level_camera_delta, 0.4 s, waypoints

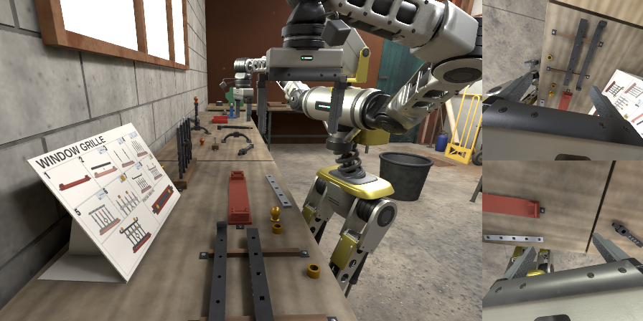R 8 158 1140, 0 100 0, -38 0 92, 110. L 97 76 442, 0 100 0, -100 0 -3, 110. Base. Camera 408, 0 30 95, 100 -1 0

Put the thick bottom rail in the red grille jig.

R500500500 L484566499500500500500
